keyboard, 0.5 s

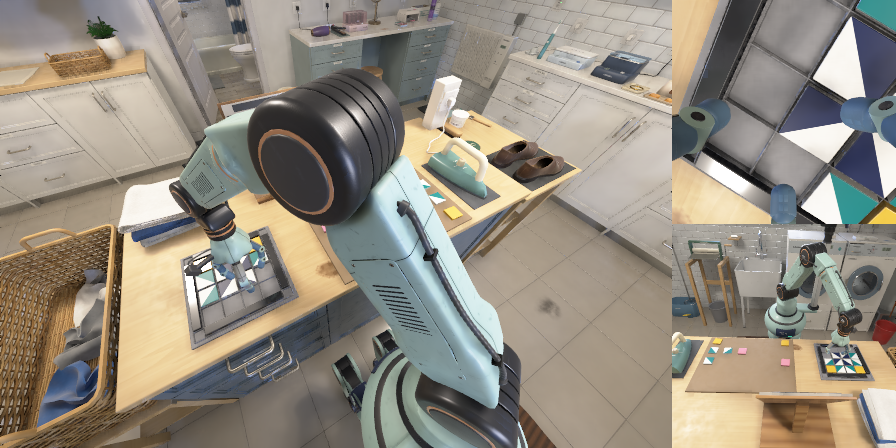R -231 547 250, 11 97 -23, -43 26 86, 73, tips 0 -45 147, 40 23 146, -37 21 147. Base. Camera 601, 0 79 61, 100 0 0

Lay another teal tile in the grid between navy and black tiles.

> d111 r13 w72 x6 index -3 -2 1
